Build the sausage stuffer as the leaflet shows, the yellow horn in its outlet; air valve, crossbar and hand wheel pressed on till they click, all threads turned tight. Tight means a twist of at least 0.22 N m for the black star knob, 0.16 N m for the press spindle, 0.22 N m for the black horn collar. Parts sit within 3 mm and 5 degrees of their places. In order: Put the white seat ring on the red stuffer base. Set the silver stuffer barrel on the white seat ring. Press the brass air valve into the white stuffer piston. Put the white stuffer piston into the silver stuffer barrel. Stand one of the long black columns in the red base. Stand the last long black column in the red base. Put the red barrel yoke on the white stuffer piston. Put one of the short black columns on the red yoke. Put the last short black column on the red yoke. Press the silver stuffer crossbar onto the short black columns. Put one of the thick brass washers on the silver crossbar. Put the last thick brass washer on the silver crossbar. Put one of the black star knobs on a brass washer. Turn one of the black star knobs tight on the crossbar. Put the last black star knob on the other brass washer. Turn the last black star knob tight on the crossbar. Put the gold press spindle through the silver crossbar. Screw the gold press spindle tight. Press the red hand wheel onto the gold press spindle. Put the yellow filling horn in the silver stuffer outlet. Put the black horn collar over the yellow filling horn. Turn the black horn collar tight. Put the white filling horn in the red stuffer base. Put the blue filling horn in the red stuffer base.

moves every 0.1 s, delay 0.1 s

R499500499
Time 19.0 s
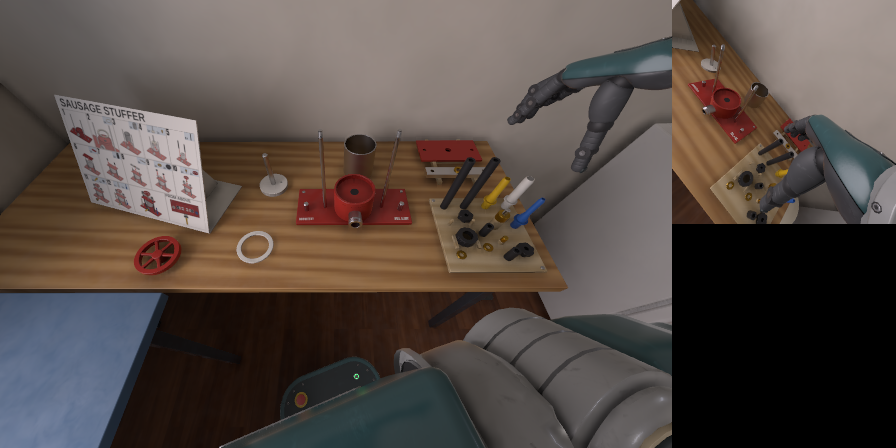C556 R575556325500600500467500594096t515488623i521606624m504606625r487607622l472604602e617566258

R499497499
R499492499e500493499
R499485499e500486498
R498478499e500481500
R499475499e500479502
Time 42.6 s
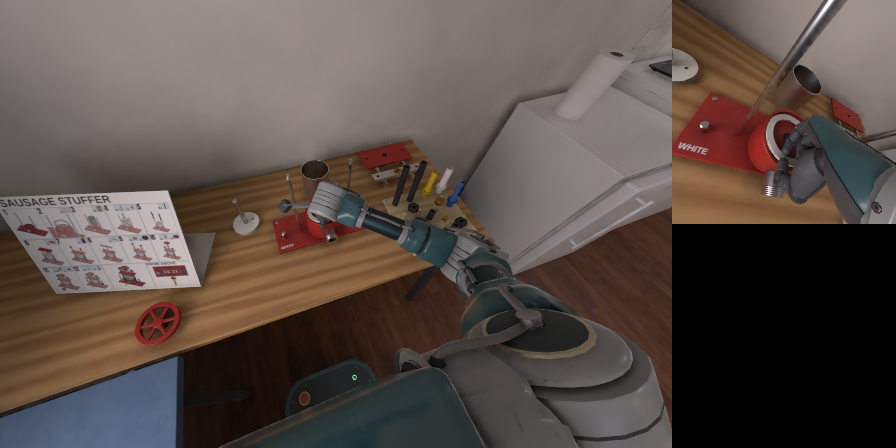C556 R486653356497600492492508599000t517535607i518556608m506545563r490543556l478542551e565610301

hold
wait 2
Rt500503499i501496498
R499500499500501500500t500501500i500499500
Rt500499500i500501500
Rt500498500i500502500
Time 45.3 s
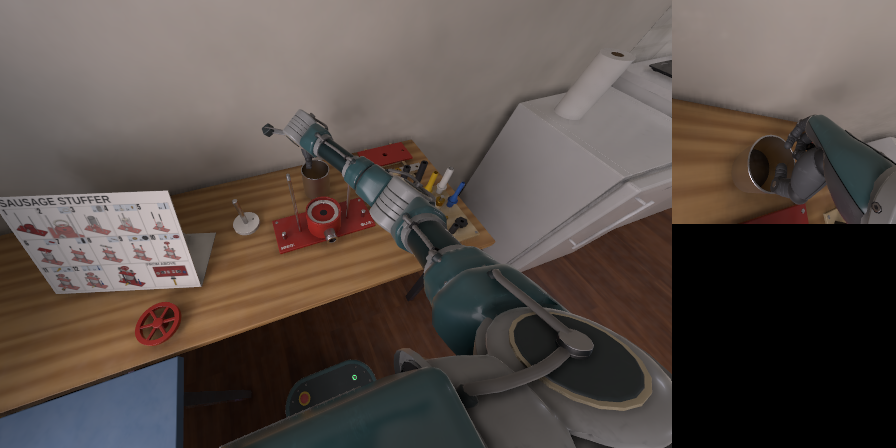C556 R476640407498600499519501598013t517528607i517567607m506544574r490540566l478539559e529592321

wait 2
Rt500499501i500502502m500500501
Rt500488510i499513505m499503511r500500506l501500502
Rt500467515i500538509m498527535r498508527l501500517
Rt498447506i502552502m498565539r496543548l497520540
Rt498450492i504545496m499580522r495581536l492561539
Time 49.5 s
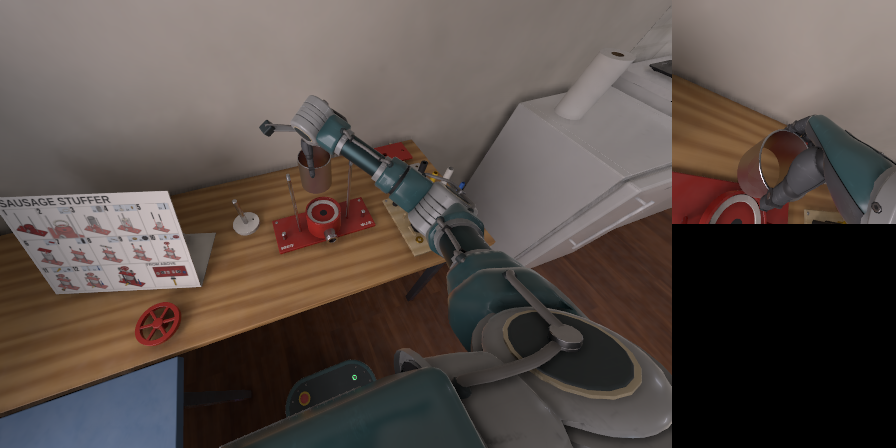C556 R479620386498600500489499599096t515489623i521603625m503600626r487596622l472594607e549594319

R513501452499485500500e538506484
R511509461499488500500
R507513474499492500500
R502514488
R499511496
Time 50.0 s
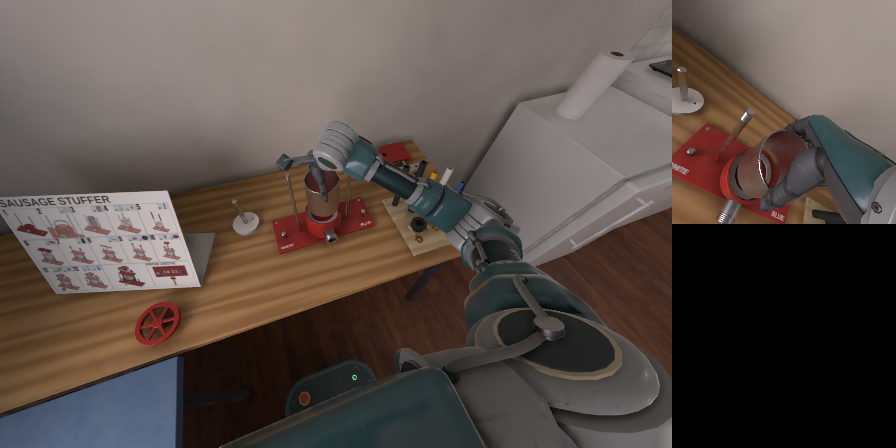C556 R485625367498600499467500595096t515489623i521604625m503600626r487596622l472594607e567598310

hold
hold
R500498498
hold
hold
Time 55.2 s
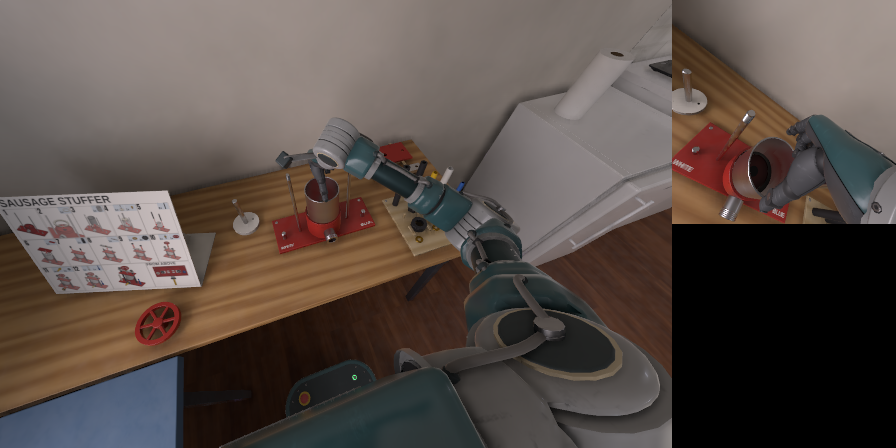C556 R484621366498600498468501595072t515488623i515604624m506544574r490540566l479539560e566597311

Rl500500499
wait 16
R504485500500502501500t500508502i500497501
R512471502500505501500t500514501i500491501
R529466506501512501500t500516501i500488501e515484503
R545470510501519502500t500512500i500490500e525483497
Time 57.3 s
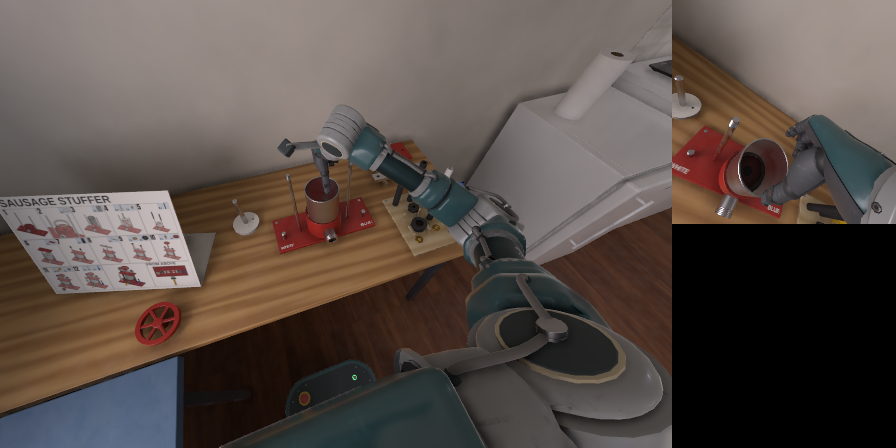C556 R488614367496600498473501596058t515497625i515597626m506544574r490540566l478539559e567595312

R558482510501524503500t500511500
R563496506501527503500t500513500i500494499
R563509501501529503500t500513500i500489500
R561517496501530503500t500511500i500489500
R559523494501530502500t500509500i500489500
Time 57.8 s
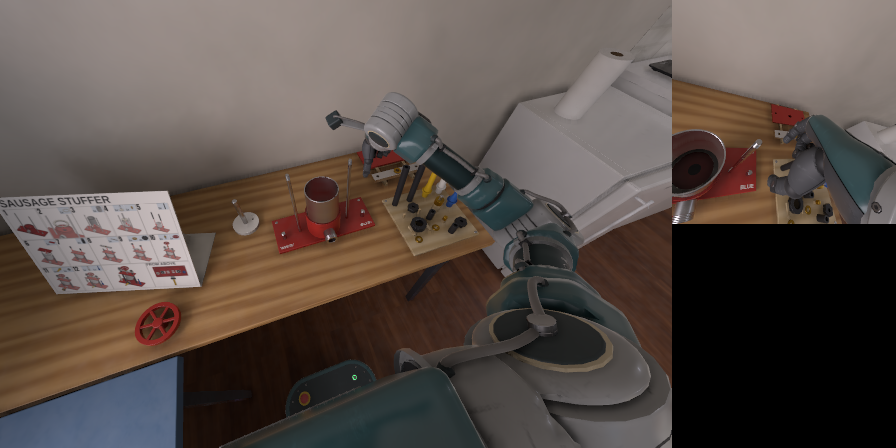C556 R523612371490599504527499596030t515518624i515581626m506544574r490540566l478539559e588590301

R558527493501528502500t500508500i500488500
R557530494501524502500t500497500i500497500
R557531495501521502500t501508498i501489498m500500499r500500499l500501499e528485472
R556532497501518501500t500501500i500497500m501500500r499500500l501500500e525482475
R555533498501515501500t500504500i500495500
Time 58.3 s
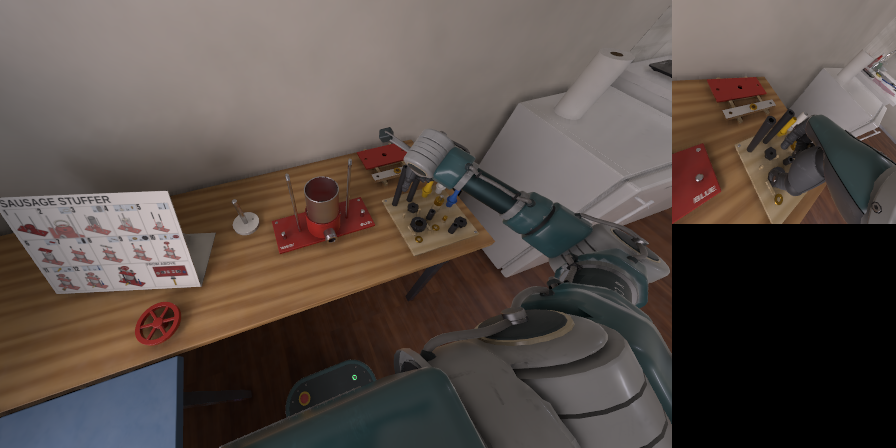C556 R554628369488599510565500576015t516526624i516568625m506544574r490540566l479539559e602584286

R554535499500513501500t500502500i500497500l500500501
R553536499500512501500t501519495i502481494m500500498r500501498l500501498
R551537499501510500500t500503499i500496499m499500500r501500500l500501500
R547538499501509500500t501512497i502488497m499500498r500500498l501500499
R536537499501507500500t499490503i498511504m500500502r500500501l500500501
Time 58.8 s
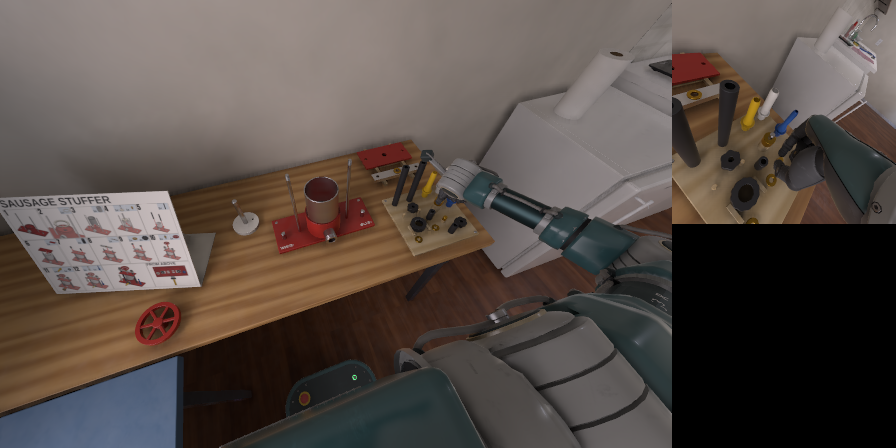C556 R583649370488599512580502560002t516534622i516559623m506544573r490540565l479540559e608580278

R524534499500505500500m500500501l500499501
R512527498500503500500i498510502
R503518499
R499509499
hold
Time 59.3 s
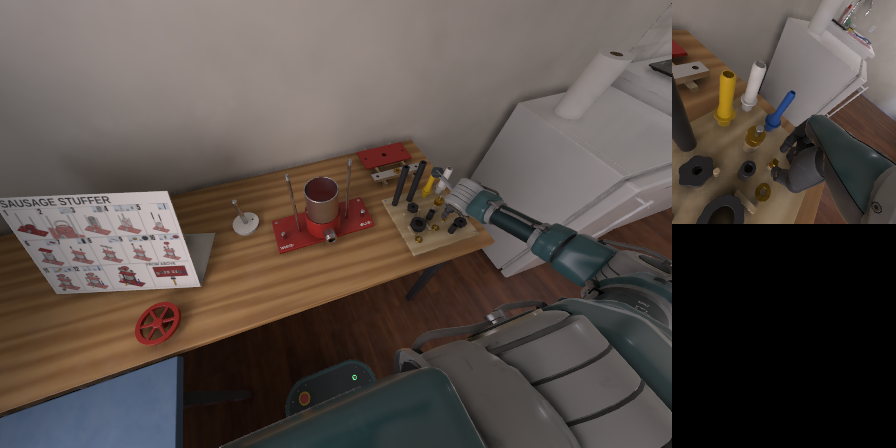C556 R589662370488598513583502556014t515527625i515566625m506544574r490540566l478539560e606586276

hold
hold
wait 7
R500504499
R500510499501500500500e498504501
R499511498
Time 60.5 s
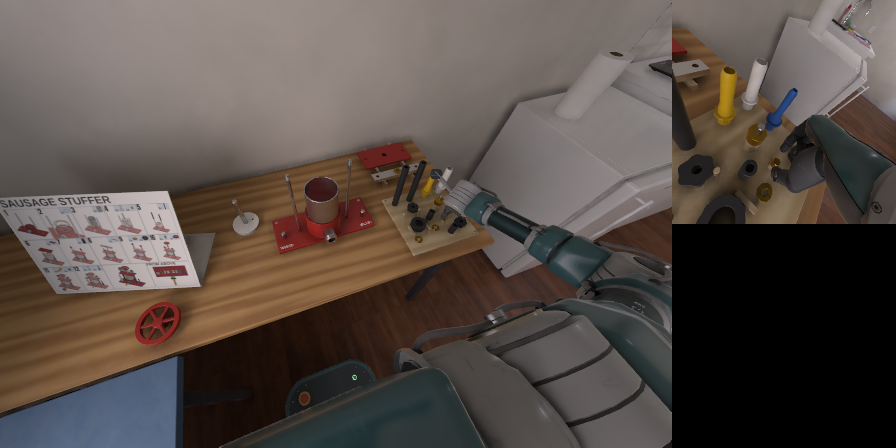C556 R589664370488598513583502556014t515526625i515567625m506544574r490540566l478539560e605587277

R499507499t500505500i500498500
R499504499t500507500i500496500
hold
Rt500506499i500496500
Rt500505499i500496500
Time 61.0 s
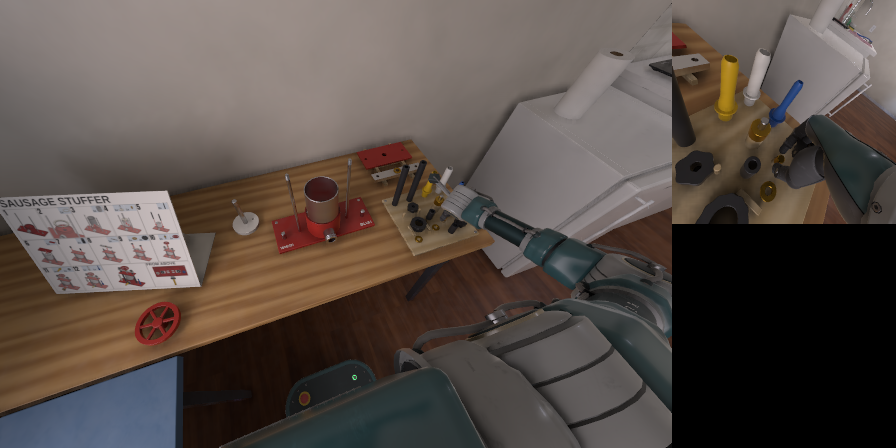C556 R589666370488598514583502556006t515533625i515563625m506544574r490540566l478539560e604589277

Rt500505500i500496500
Rt500499500i501495500
Rt501504498i501494498
Rt501512495i502488495m500500497r500500497l501501498
Rt502520493i502485494
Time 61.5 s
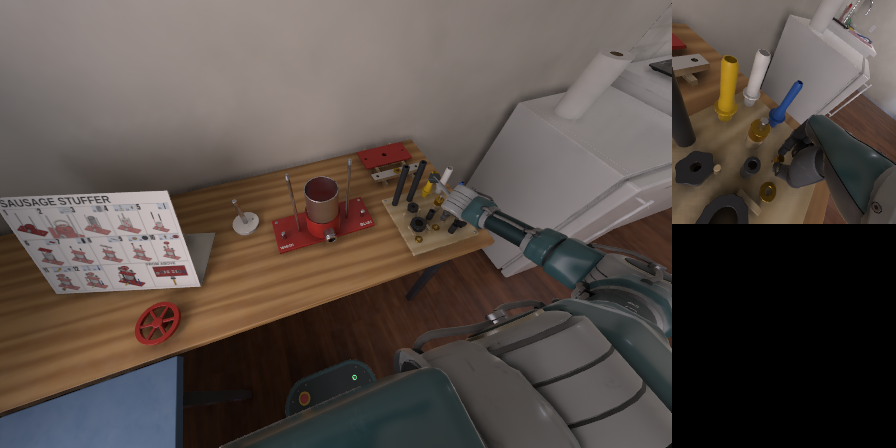C556 R589666370488598514583502556003t515534624i516559625m506544574r490540566l478539560e604589277

Rt502518493m500500497r500500497l501501497
Rm500500497r500500497l501500497
Rt502516494i503485494m500500497
Ri503484494m500500497r500500497l500500498
R500496498m500500497r500500497l500500498
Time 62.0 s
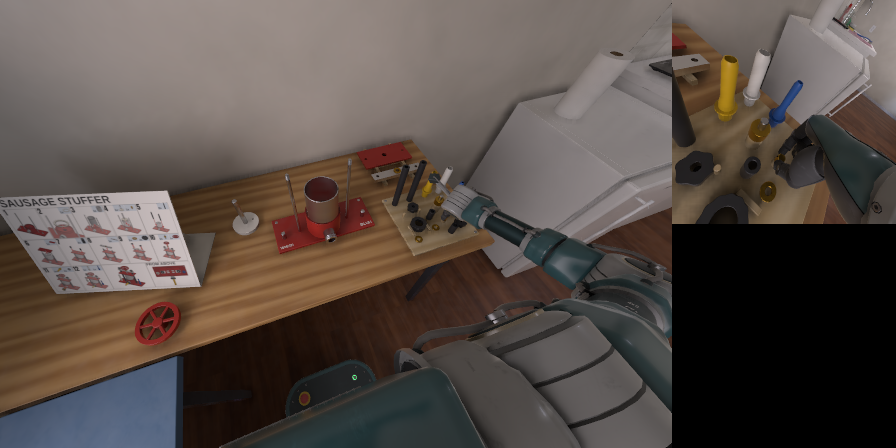C556 R589666370488598514583502556000t515537623i516559625m506544569r490540561l479540555e604589277

R500485498
R497474498m500500497r500501497l500501498
R482470493500495500500
R466471488500489500500m500500497l500501498
R451477482500485500500
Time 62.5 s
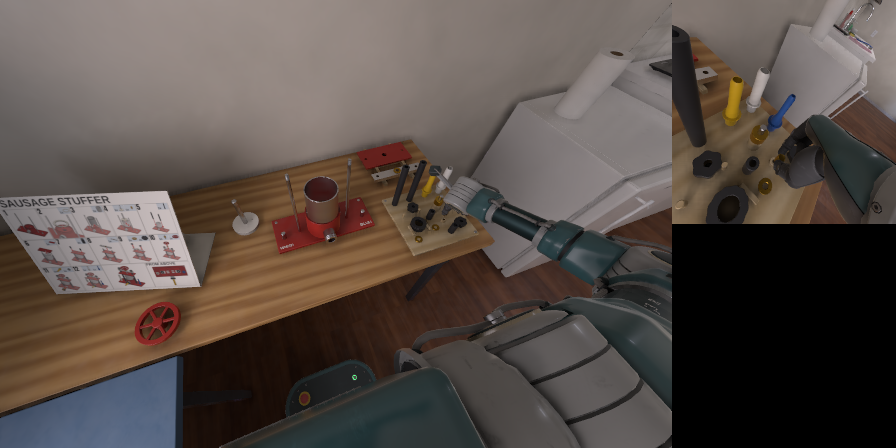C556 R584656368488598513580501560000t515537623i516559625m506544565r490541557l478541553e607582276

R442484479500482500500m500501498r500501499l500501499
R438490478500481500500
R437493478500483501500e494512503
R436494479500485501500r499501499
R436494480500486500500
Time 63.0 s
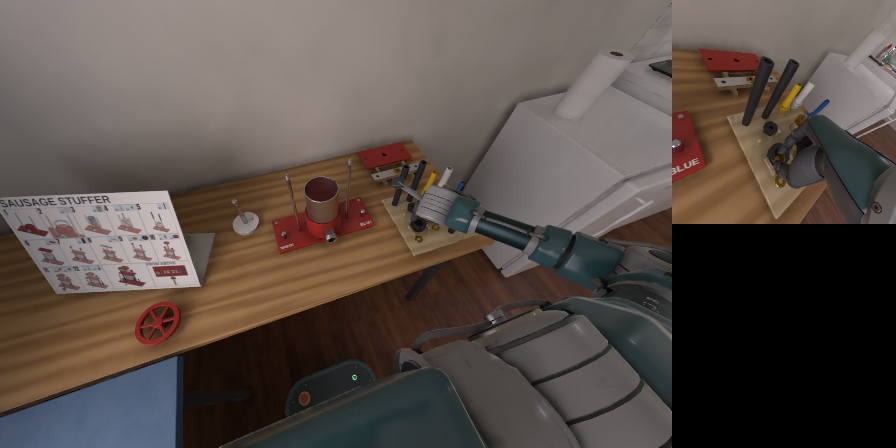C556 R549648356484598509555501584001t515537623i516559625m506545563r490542556l478542551e606585277

R435495480500487500500
R435496480500488500500
R435497480500489501500e468534513
R435497481500490501500e464532515
R435497481500491500500e458532516
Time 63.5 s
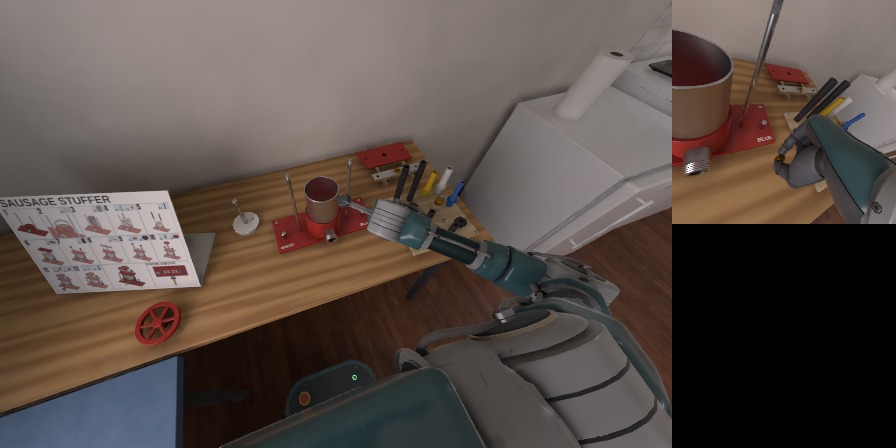C556 R515646346482598506536501593001t515537623i516559625m506545563r489542556l478542551e590605284

R435497481500491500500e454530515
R435497483500491500500e451526515
R434498485500491500500e448521515
R434500490500490500500e447516515
R434501495500490500500e447511515
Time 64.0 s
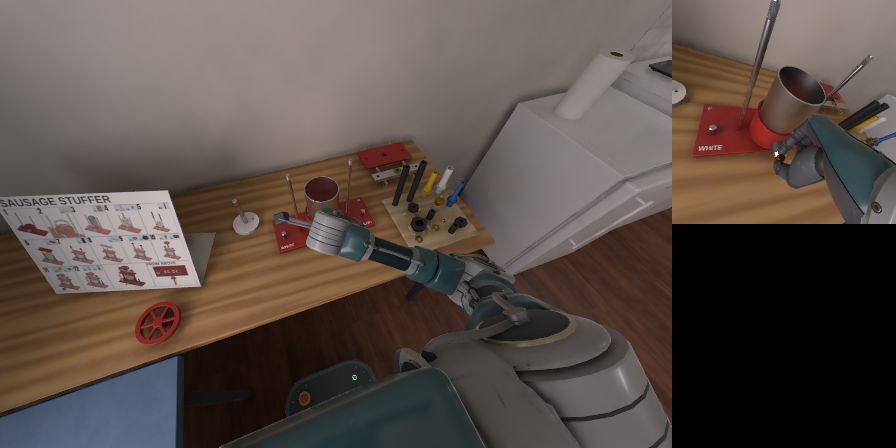C556 R483645338482598503521501598001t515537623i516559625m506545563r489542556l478542551e568617291

R434502502500489501500e448506515
R435504509500488501500e450500516
R439507519500487500500e454494517
R444509530500486500500e458489517
R451512539500485501500e463484518
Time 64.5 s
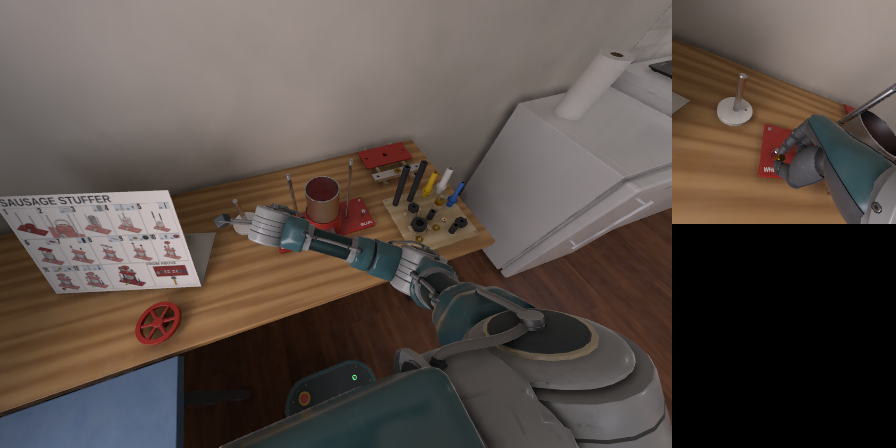C556 R449648344482598498499501600001t515537623i516559625m506545563r489542556l478542551e540619300

R456514545500486501500e465481518
R462515547501487501500e464479517
R466514544501488501500t503515495r500501500
R473514535501491502500
R481514524501493502500
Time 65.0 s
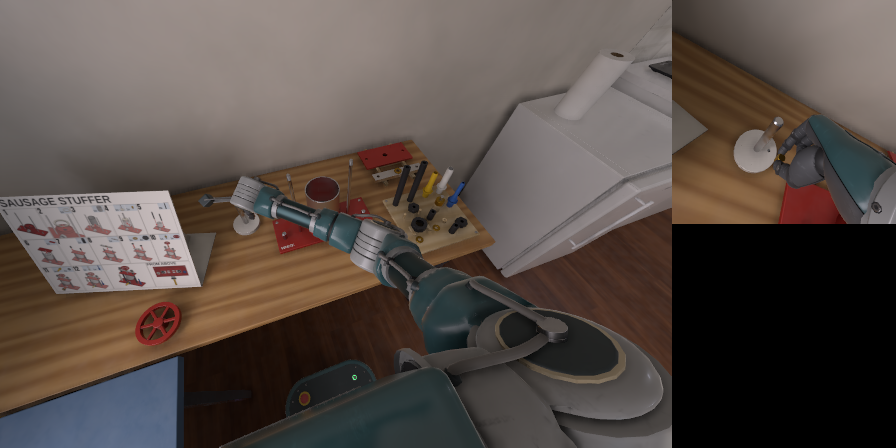C556 R427656367483598494474501596001t516536623i516559625m506545563r490543556l478542551e519608308

R491515513
R498514505
R501509501
hold
R501500499500500500500
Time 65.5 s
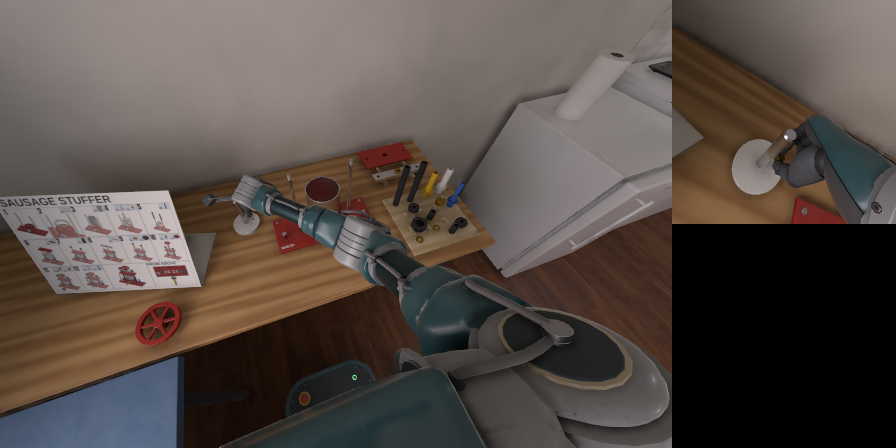C556 R423663372482598494469500595001t516536624i516559625m506545563r490543556l478542551e511605309

hold
hold
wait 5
R500500498501500500500
R501502498502500500500
R501503497503500500500
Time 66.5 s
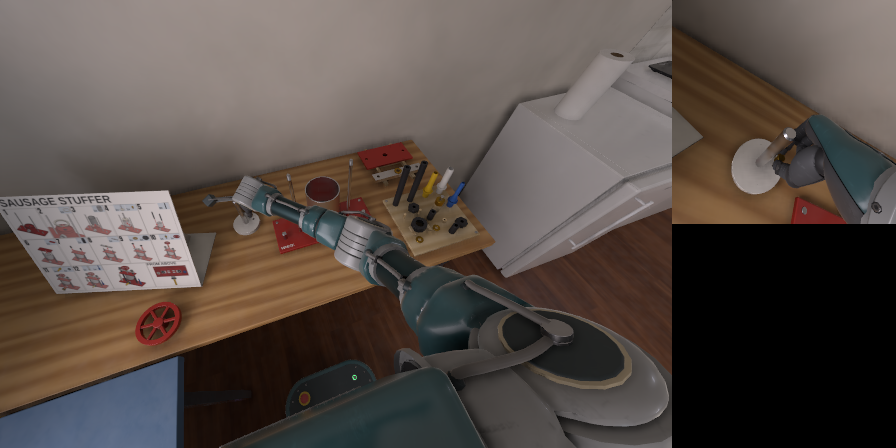C556 R423663372482598494469500595001t516536624i516559625m506545563r490543556l478542551e511605309

R501503497503500500500
R501504497502500500500
R500505498
R499505498
R499504498
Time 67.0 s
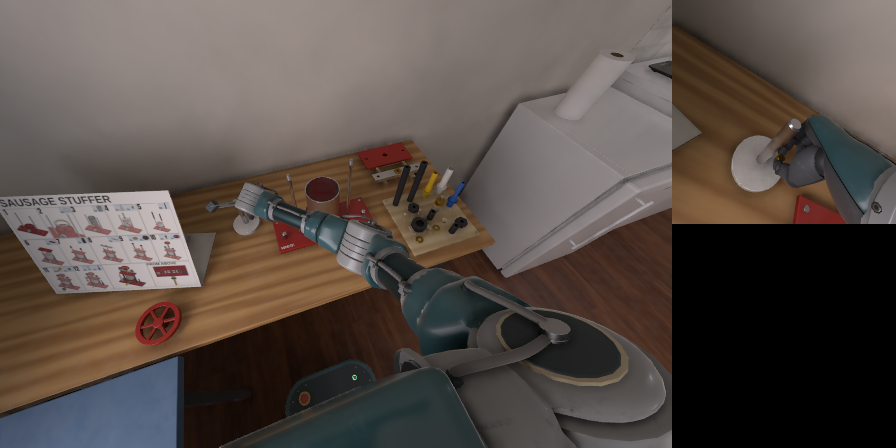C556 R423666371482598498470497595001t516536624i516559625m506545563r490543556l478542551e512607307

R500504499
R500505499
R500505498
hold
hold
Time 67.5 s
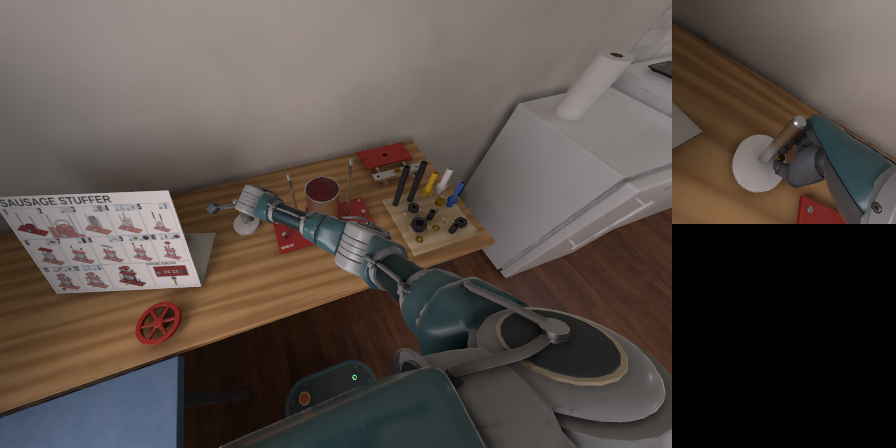C556 R423667372482598498469496595001t516536624i516559625m506545563r490543556l478542551e511607307

R501503499
hold
R501503498
R501505498
R502506498
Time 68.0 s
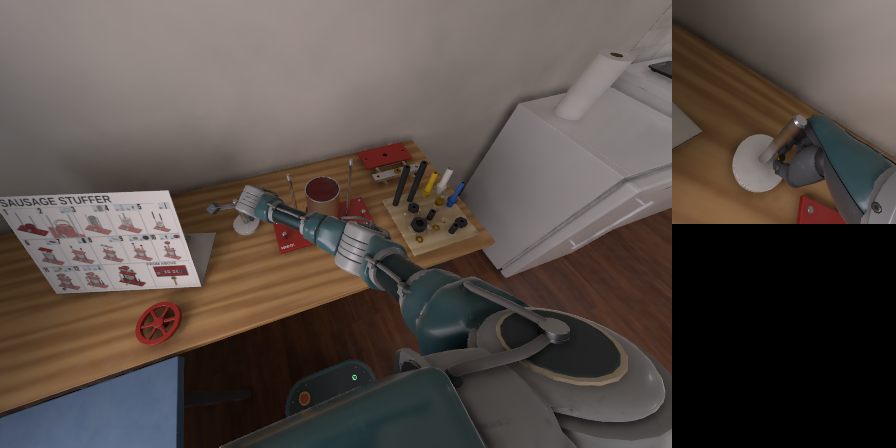C556 R423667372481598498469496595001t516536624i516559625m506545563r490543556l478542551e511607307

hold
hold
hold
R501507498t503523490i504476489
R501510498t503527488i505473487
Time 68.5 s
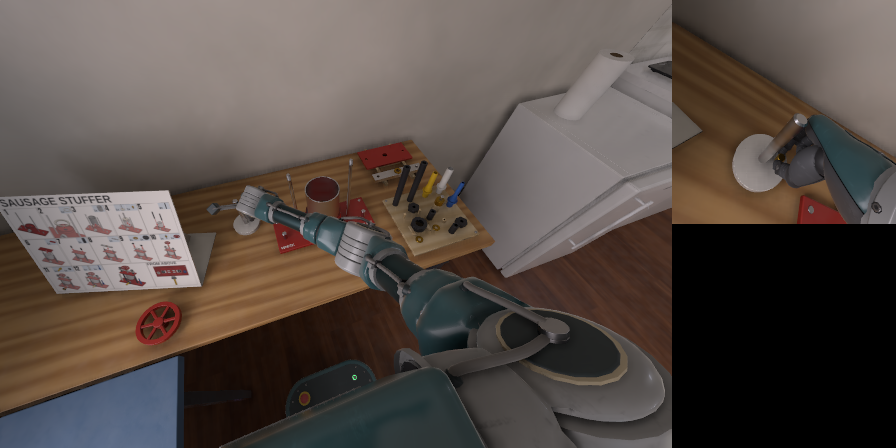C556 R423668372481598498469496595001t516536624i516559625m506545563r490543556l478542551e511607307

R502512498
R502513498
R503513498
Rt502527488
hold
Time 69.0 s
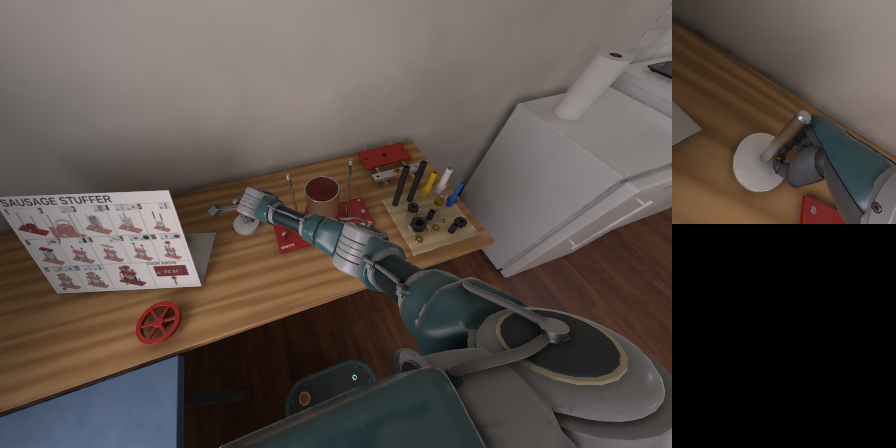C556 R423669372481598498469496595000t517537623i516559625m507545563r490543556l478542551e509607307

hold
R502507498t501514495i503486495
R502505498t501500500i500499500
R502504498500500499500t500499500i500501500
Rt500499500i499502500
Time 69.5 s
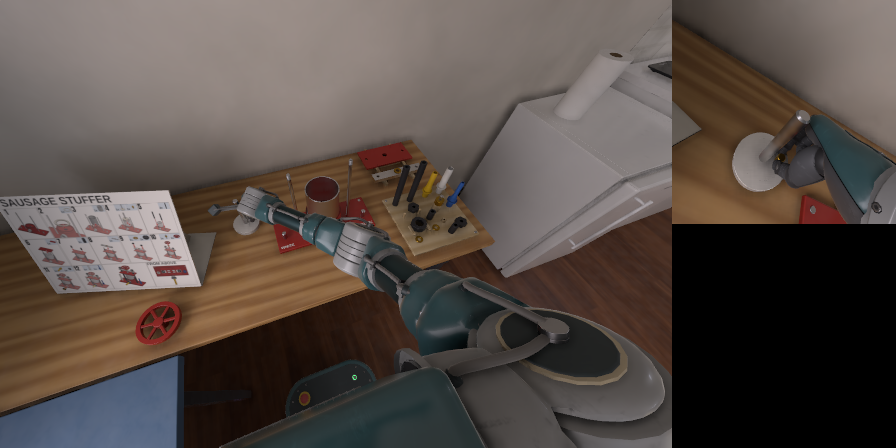C556 R423669372482598498469496595003t517535624i516560625m506545563r490543556l478542551e510608307

R501503498t500498500i500502500
Rt500497500i500502500
Rt499491500i500506500m500498503r500498503l501498502
R501498498t498489501i499506500m500498504l501498503
R503490498t497485501i499507500m500497505r500499503l500499502
R506476495m500500506r500499506l500499505e515498508
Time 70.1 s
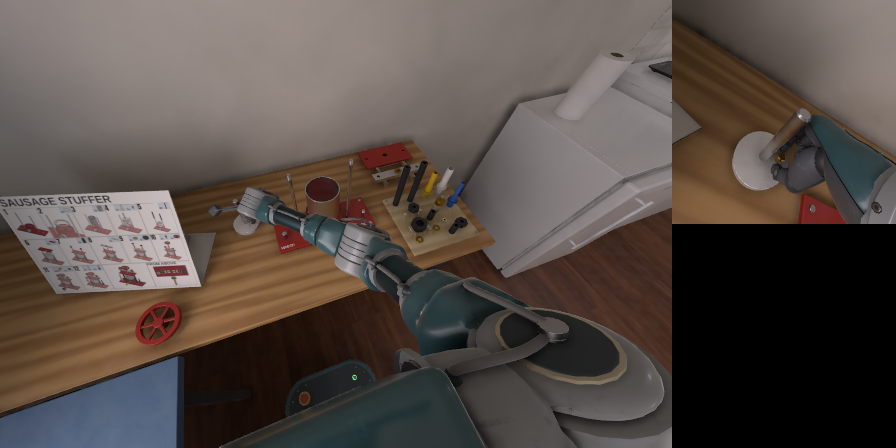C556 R424668371482598498469496595015t516525624i515568625m507543567r490541559l478540554e512608307

R510463489500498498500t499497500m500500503
R512453483500496497500t500501500m500500502
R513448480500494497500m500500502r500500502l501500502
R507447483500493496500t500502500r500500502l501500502
R497450490500492495500m500500502e499479516
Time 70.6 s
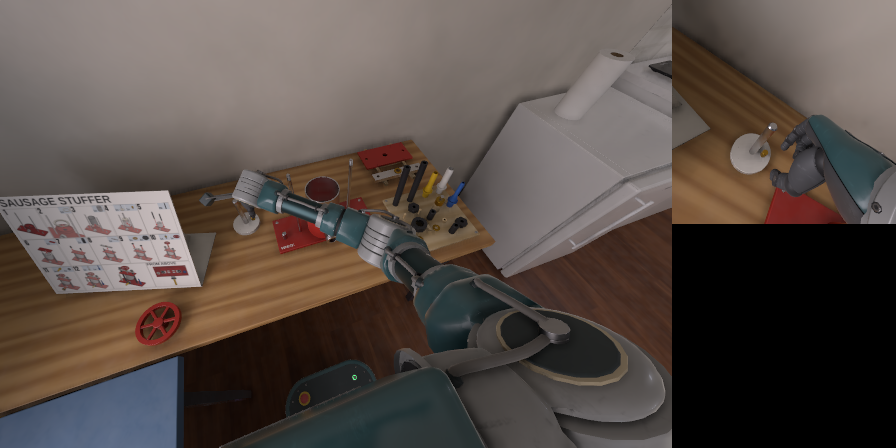C556 R430643364487599498462497592019t515523624i515570625m507542571r490540565l479539559e524606312

R484457500501490494500m500500502
R473467510501490493500m500501502
R472483513501491494500
R478500510501494496500
R487512506500497498500
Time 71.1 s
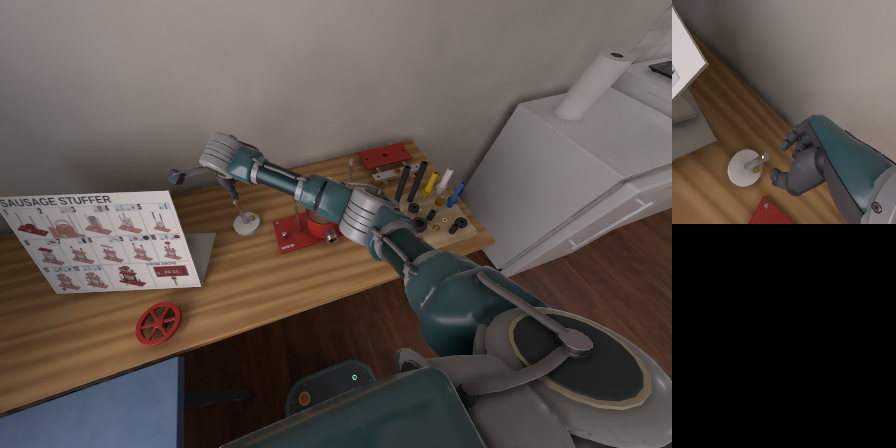C556 R421631367497600498448500585019t515523624i515570625m507543574r490540566l479539560e514594317

R495515502
R499512499
R500506498
hold
hold
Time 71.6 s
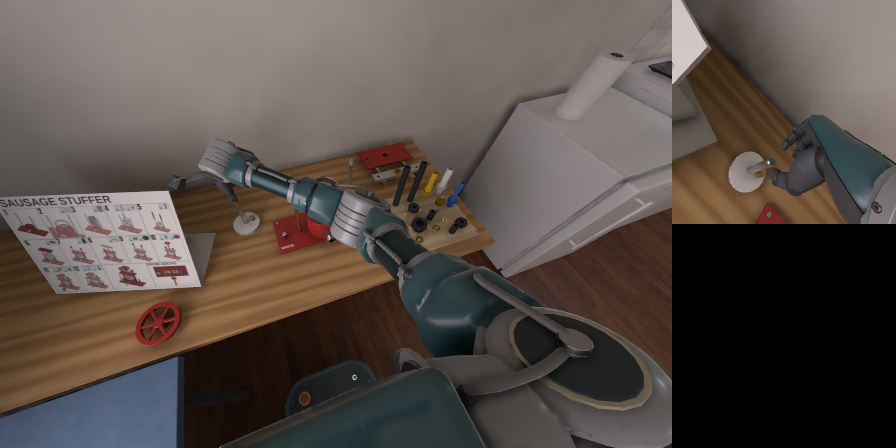C556 R418636369498600498447500584019t515523624i515570625m507543574r490540566l479539560e509594316

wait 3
R499509498501499500500
R498518497
R498523497
R499523498
R500518499
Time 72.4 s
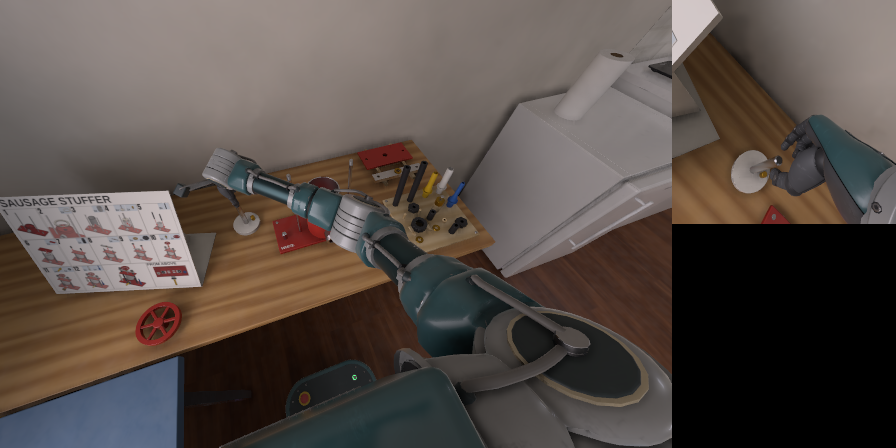C556 R418643368498600499446500584019t515523624i515570625m507543574r490540566l479539560e509597314

R500512498t500501500i500498500
R500506498t500503500i500496500
hold
Rt500503500i500496500
Rt500503500i500496500
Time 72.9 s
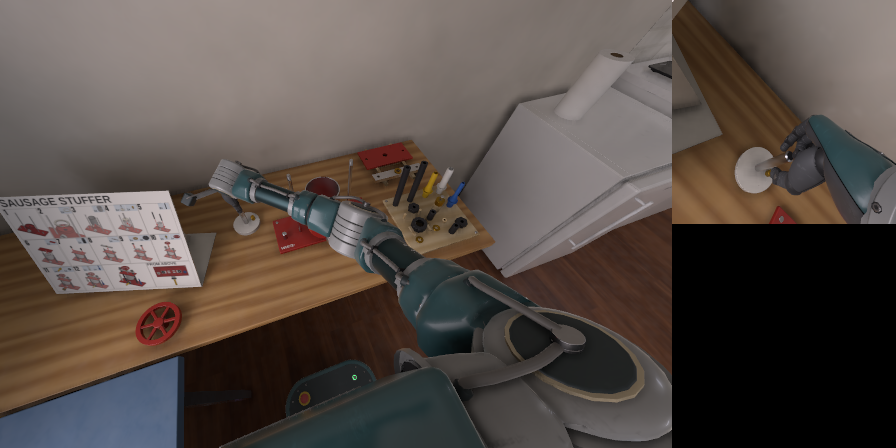C556 R418649368498600499446500584015t515525624i515568625m507543574r490540566l479539560e508599313

Ri500496500
Rt499503500i500496500
Rt499503500i500496500
Rt500503500i501496500
Rt500503500i500496500
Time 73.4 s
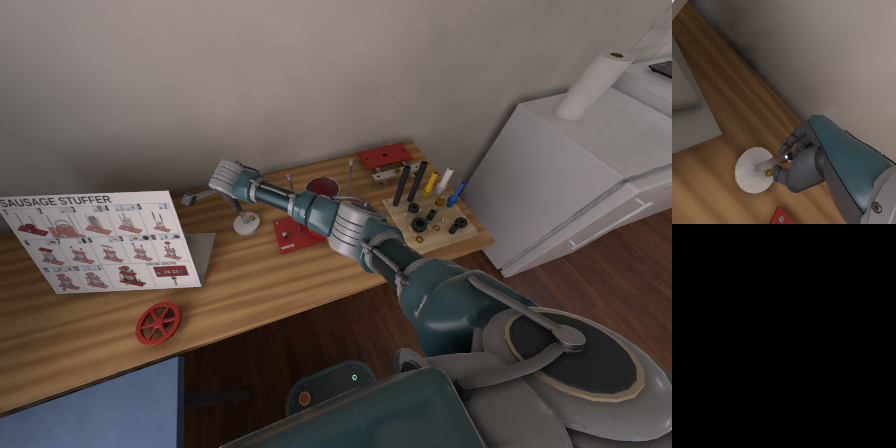C556 R418649368498600499446500584008t515530624i515562625m507543574r490540566l479539560e508598313

Rt500503500i500496500
Rt500503500i500501500
Rt501506499i501493498
Rt502516494i503483493m500500497r500500497l500500498
Rt503526489i505473487
Rt503527488i505472486m500500497r500500497l501500497
Rt503528488i506472486m500500497r500500497l501501497
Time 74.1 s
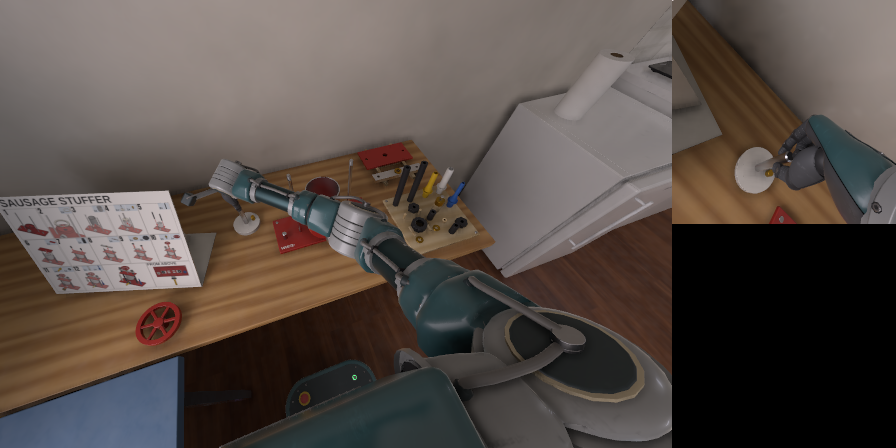C556 R418649368498600499446500584003t515533624i516558625m507544572r490540564l479539558e508599313

R500491499t503528488i505472486m500500497
R500479499t503529487i505471485m500500497r500500497l500500498
R505466501500501500500t504530486i506470484m500500497r500500497l500500498e507489511
R514459504500503500500m500500497l500500498e513487514
R522457508500504500500m500500497r500501497l500501498
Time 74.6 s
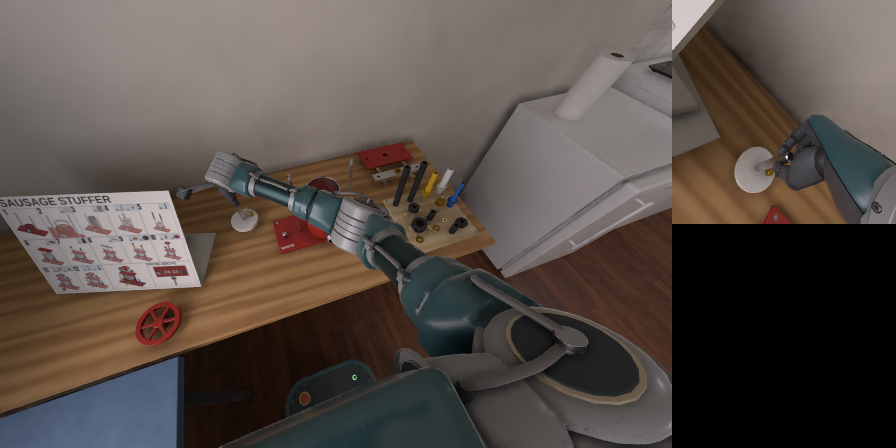C556 R419641368498600499446500584002t515534624i516558625m507544568r490540560l479540555e510596315

R527457511500505500500m500500497l500501498
R531459512500506500500
R532460511499506500500
R534462510499505499500m500501499r500501499l500501499
R535463509500505499500
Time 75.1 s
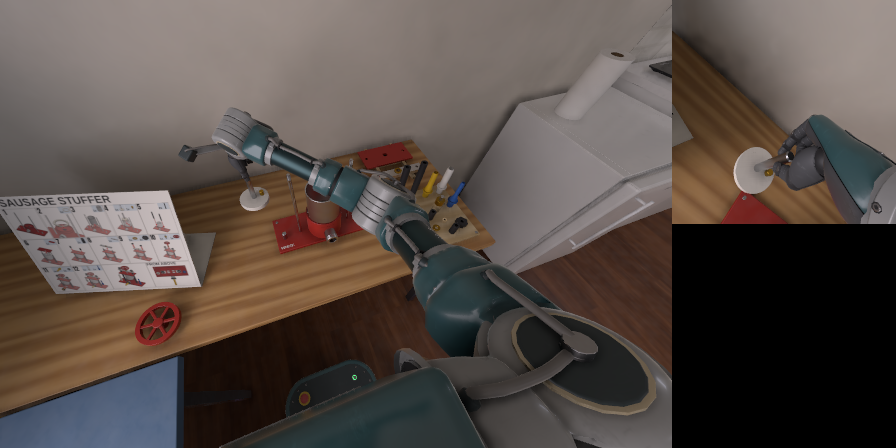C556 R434619374497600499455500589002t515534623i516558625m507544564r490541557l478541552e521590321

R537465508500504500500e525487509
R539466505499504500500r500501499e528487508
R542469502e530490505
R544473499e533493502
R545476496500501500500e535494500
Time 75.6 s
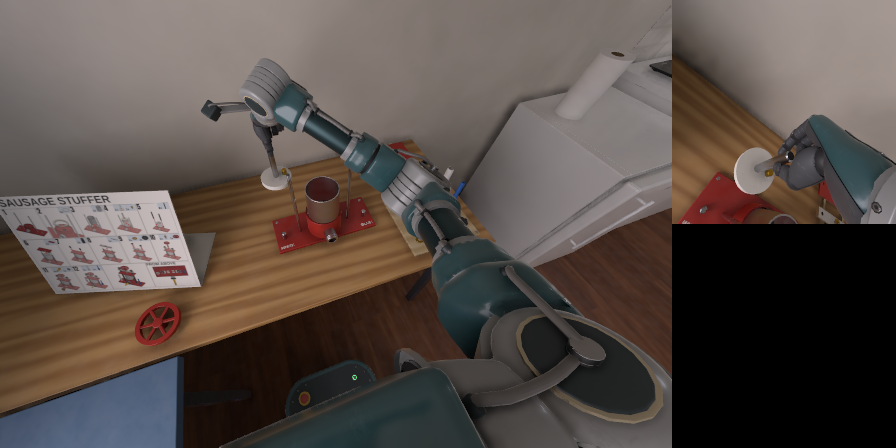C556 R455601378497600499461500592002t515534623i516558625m507545563r490542556l478542551e536585325

R546479492e537496497
R544485486499502499500e537499494
R541491478499503499500e537502491
R533498476
R524505478499502500500
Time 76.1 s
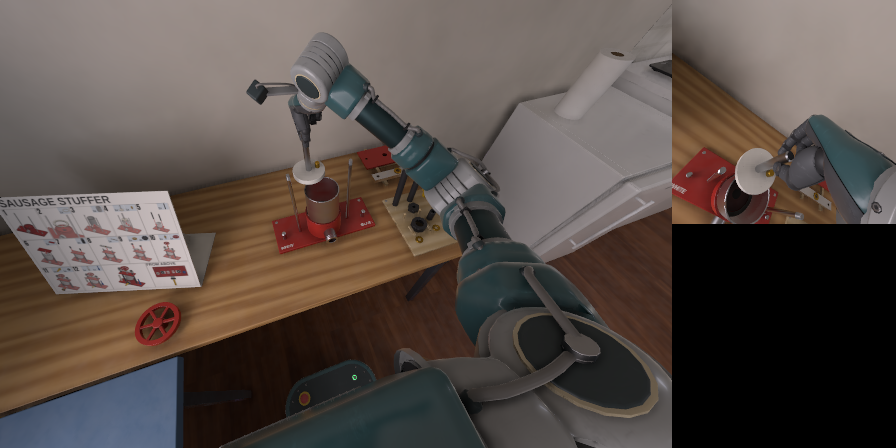C556 R479592373497600499464500593002t515534623i516558625m507545563r490543556l478542551e556584322

R513510486
R504513493500501499500
R499510498
hold
hold
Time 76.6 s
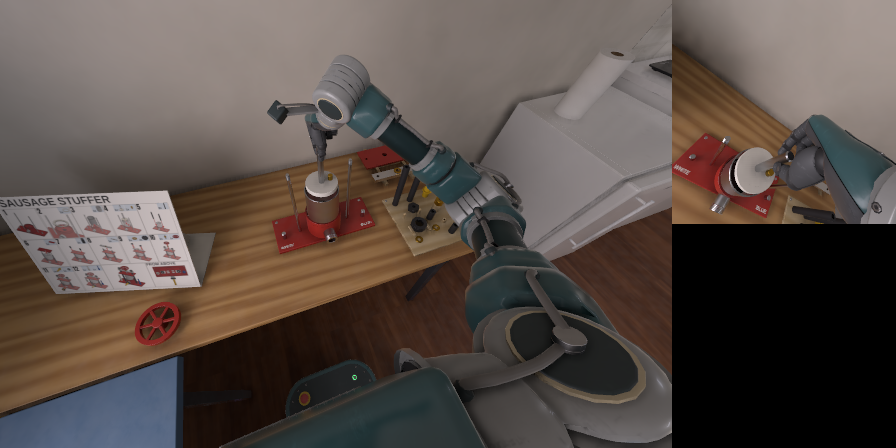C556 R486597367498600499466500594002t515534623i516558625m507545563r490543556l478542551e564587318

hold
hold
Rt506530487i506470485
hold
hold
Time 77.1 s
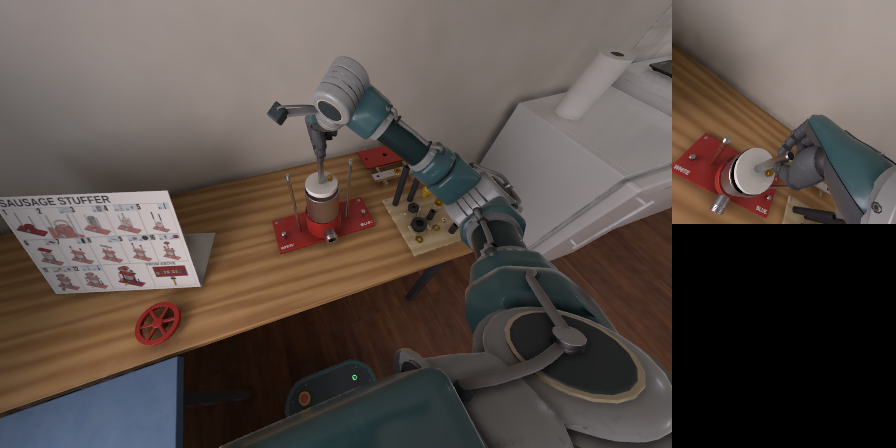C556 R486597367498600499466500594002t515534623i516558625m507545563r490543556l478542551e564587318

hold
R499499498
R499500497501502500500
R499500496502503500500
R498500496502504500500
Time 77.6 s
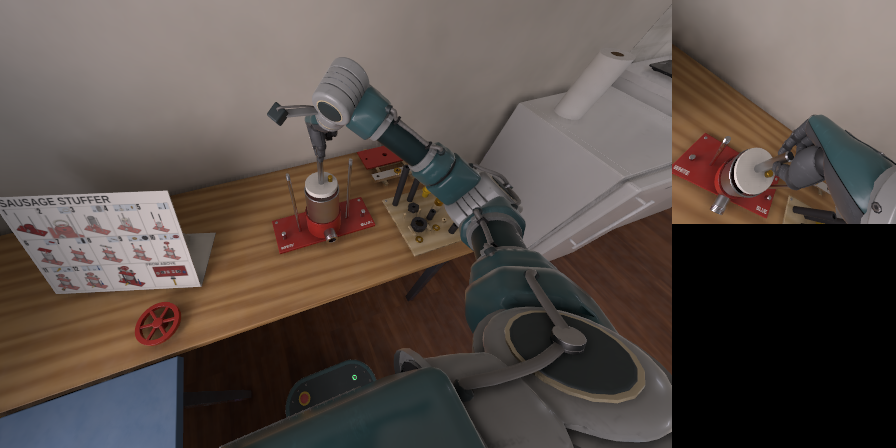C556 R486598367498600500468500595002t516534624i516558625m507545563r490543556l478542551e564587318

R498500496502504499500
R499501497
R500502498
R500503499
R499503499
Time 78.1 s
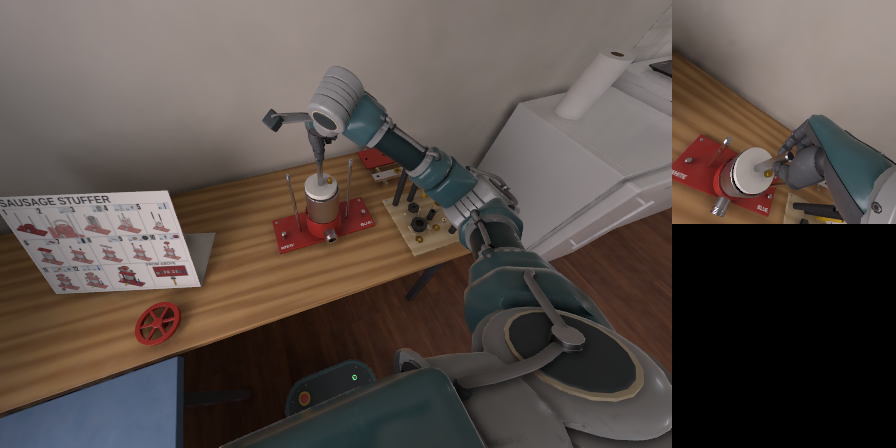C556 R486599366499600502472498596002t516534624i516558625m507545563r490543556l478542551e564589318

R499503498
R499503498
hold
hold
Rt503530486i506470484
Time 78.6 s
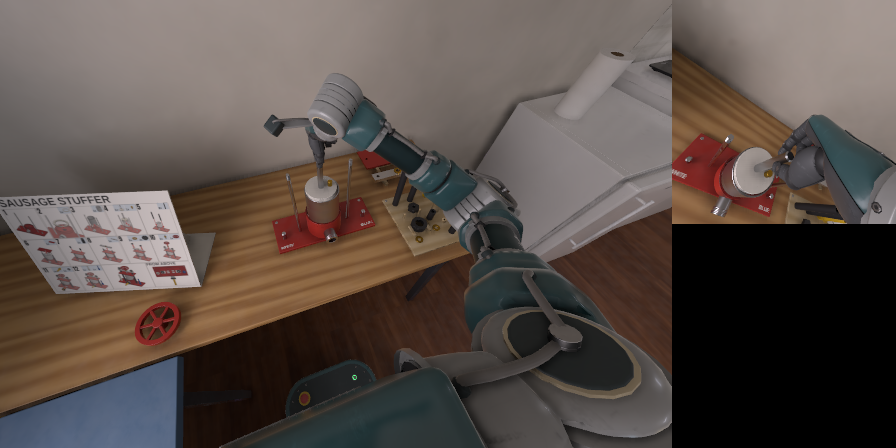C556 R486601366499600502472498596002t516534624i516558625m507545563r490543556l478542551e564589317

hold
R499500498
R499508499
R499517499
R500522499
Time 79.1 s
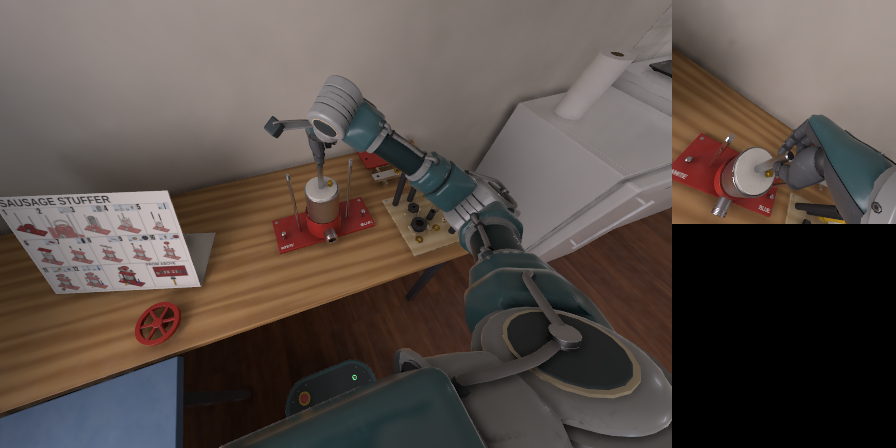C556 R486603366499600502472498596002t515534624i516558625m507545563r490543556l478542551e564590317

R499524498
R499524498
R499523498501500500500
R499523499
R499523499
